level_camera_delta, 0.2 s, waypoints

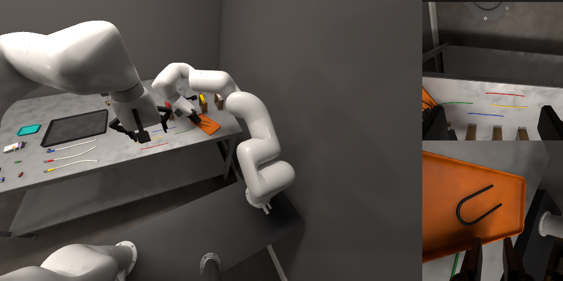R -89 584 582, 65 73 -21, 59 -66 -47, 22. L -202 356 297, 0 100 0, -92 0 -39, 89. Camera 647, 0 81 59, 100 0 0

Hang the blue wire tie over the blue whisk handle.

R484483510506508507500 L500500500
